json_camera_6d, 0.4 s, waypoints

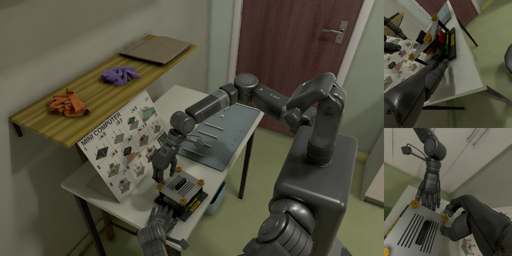R -95 186 1111, 1 77 64, -70 46 -55, 30, tips 15 24 124, 24 69 126, 6 69 125, -10 40 66, -21 40 59. L -115 399 1096, -16 70 70, -23 66 -71, 34, tips 55 -104 74, 27 -147 91, 4 -158 96, -18 -145 97, -40 -123 85. Base. Camera 990, 0 -77 -64
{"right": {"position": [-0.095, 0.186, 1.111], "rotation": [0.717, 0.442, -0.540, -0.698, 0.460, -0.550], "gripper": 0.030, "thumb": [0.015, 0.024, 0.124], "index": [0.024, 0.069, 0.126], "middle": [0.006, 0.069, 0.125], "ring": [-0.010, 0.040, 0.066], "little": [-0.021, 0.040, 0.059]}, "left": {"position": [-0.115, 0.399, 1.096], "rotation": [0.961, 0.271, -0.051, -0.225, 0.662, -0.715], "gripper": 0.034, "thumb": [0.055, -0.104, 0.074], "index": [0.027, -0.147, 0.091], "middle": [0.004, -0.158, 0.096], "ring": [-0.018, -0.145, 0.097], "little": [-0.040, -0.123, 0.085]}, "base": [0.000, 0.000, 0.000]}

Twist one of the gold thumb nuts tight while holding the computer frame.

{"right": {"position": [-0.113, 0.196, 1.113], "rotation": [0.949, 0.201, -0.245, -0.316, 0.605, -0.730], "gripper": 0.030, "thumb": [0.015, 0.024, 0.124], "index": [0.024, 0.069, 0.126], "middle": [0.006, 0.069, 0.125], "ring": [-0.010, 0.041, 0.065], "little": [-0.021, 0.040, 0.060]}, "left": {"position": [-0.113, 0.407, 1.099], "rotation": [0.960, 0.273, -0.066, -0.227, 0.616, -0.754], "gripper": 0.018, "thumb": [0.055, -0.104, 0.074], "index": [0.028, -0.140, 0.101], "middle": [0.006, -0.146, 0.109], "ring": [-0.018, -0.145, 0.097], "little": [-0.040, -0.122, 0.085]}, "base": [0.000, 0.000, 0.000]}
